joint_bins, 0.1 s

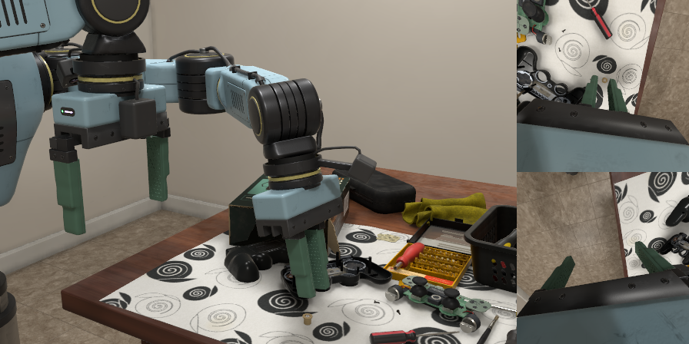R joints 106 21 -90 83 -76 97 -117, 480 -79 171, 0 0 -100, 0 100 0, 110. L joints 92 9 -92 50 85 -78 -146, 633 76 54, 23 -4 -97, -14 -99 1, 19. Torso joints 111. Camera 904 -483 364, -51 82 -27, 85 53 0

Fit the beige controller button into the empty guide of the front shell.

128 128 128 128 128 128 128 255 126 125 128 124 127 129 126 45 128
